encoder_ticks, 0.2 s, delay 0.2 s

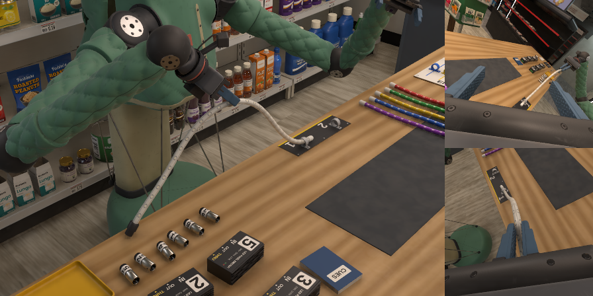R joints 47 74 -13 110 -64 89 -29, 647 -473 257, 28 64 -72, 91 -41 -1, 11. L joints 53 31 -15 111 -91 67 9, 786 143 309, 40 -90 -16, -82 -43 37, 110. Torso joints 445. Camera 1272 -1365 828, -49 68 -54, 81 59 0
2581,2887,1905,3294,1319,3065,1714,11,2650,2406,1876,3315,1009,2811,2152,110,445

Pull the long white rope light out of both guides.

2722,2844,1867,3225,1286,3137,1780,0,2650,2406,1876,3315,1009,2811,2152,110,445
